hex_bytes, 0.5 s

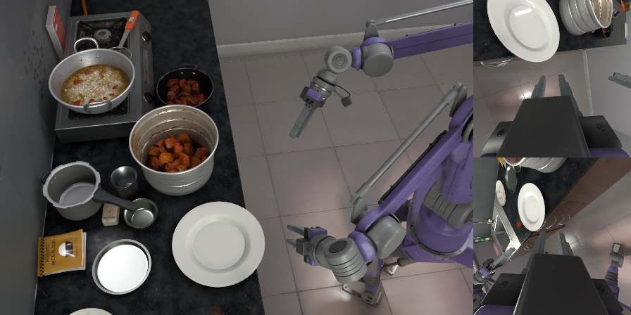R 177 1005 824, -44 76 -48, 47 65 59, 25. L 146 1027 510, -33 73 60, 0 -64 77, 26. Camera 1213, 0 81 59, 100 -1 0

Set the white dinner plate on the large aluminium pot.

79576FC8CAFE85A85BBB488C51693958EA3A52EB99
